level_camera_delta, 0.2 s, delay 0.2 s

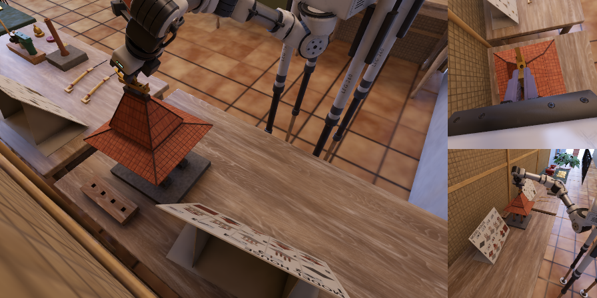R -226 372 522, -49 81 31, 53 0 85, 7. Base. Camera 776, 0 78 62, 100 0 0

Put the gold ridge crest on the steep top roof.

R500508500500500500493 B500500500
